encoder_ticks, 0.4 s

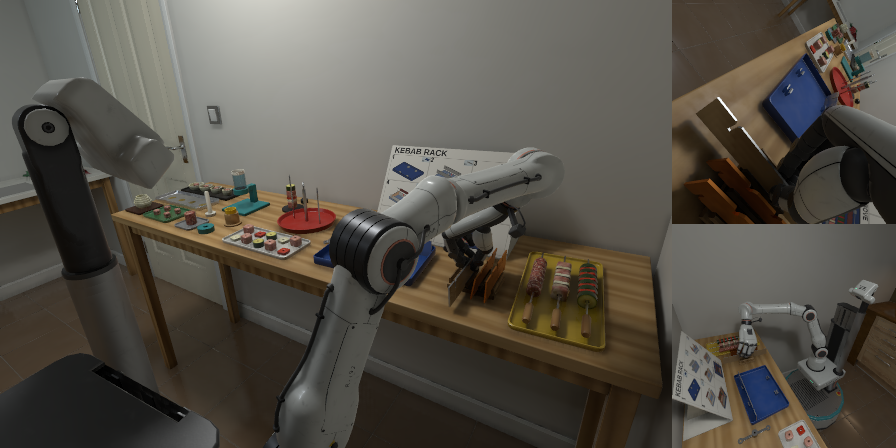R joints 24 19 73 4 106 -156, 639 -109 52, 32 -6 -94, 0 100 -7, 0, tips 21 57 176, 27 75 178, 6 74 176, -18 72 173, -39 74 155. Torso joints 228. Base. Camera -237 -270 529, 79 49 -38, 50 -86 -7
2317,2260,2884,2095,3251,278,0,21,57,176,27,75,178,6,74,176,-18,72,173,-39,74,155,228,0,0,2048

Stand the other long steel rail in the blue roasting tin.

2317,2259,2883,2095,3251,279,1,26,93,159,28,52,168,7,66,172,-17,66,170,-39,74,155,228,0,0,2048
